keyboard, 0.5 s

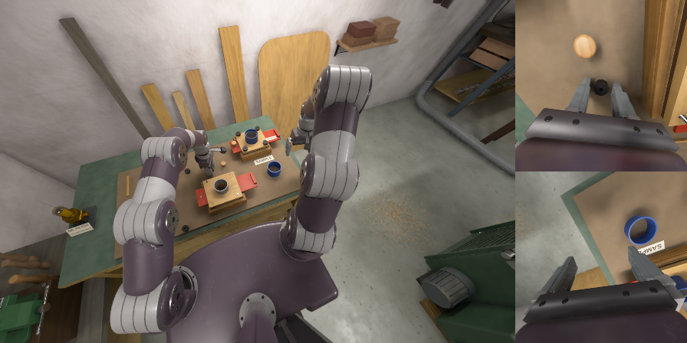R 188 615 503, 0 100 0, -99 0 -15, 94. L -240 735 482, 0 100 0, 0 0 -100, 39. Base. Camera 1612, 0 84 54, 100 0 0

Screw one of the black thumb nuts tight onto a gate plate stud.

L> f3 x39
